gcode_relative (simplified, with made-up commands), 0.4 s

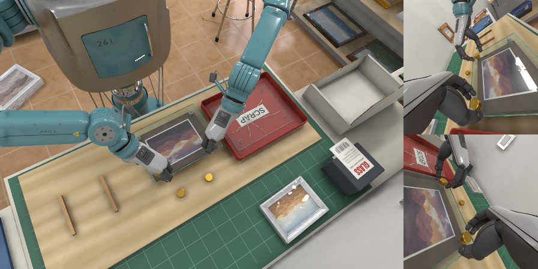R 527 -79 65, 0 -1 -100, 85 53 0, 35, tips 15 22 125, 24 72 126, 6 72 126. L 525 113 66, 0 1 -100, -52 86 1, 35, tips 15 -22 124, 24 -71 125, 6 -72 125. Base. Camera 770 -123 768, -36 28 -89, 51 86 6

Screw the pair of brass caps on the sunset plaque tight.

T1 G91 G1 X-0.3 Y0.8 Z0.6 A-0.1 B0.1 C25.4 S34.5
T2 G91 G1 X-0.5 Y-0.3 Z-0.6 A0.0 B0.3 C25.5 S34.3
